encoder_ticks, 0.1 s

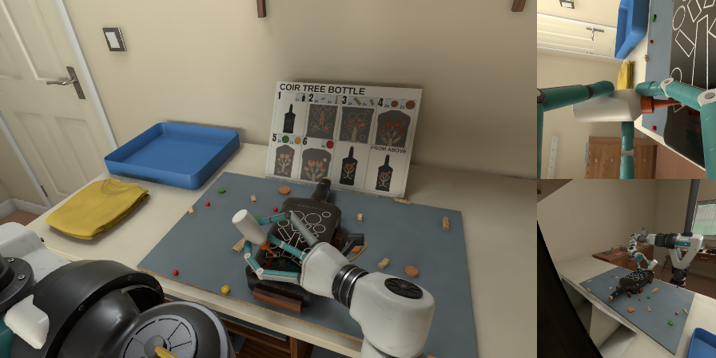R joints 104 102 -128 144 -11 23 -95, 394 -94 134, 34 93 -17, -37 -4 -93, 34, tips 0 -22 199, 16 9 199, -25 16 199. Torso joints 213. Camera 5 -362 576, 71 44 -55, 48 -87 -7
3228,3206,594,3686,1925,2315,972,34,0,-22,199,16,9,199,-25,16,199,213

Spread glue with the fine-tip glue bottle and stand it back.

3232,3194,626,3657,1929,2337,1003,19,0,-20,198,7,9,196,-12,9,195,213
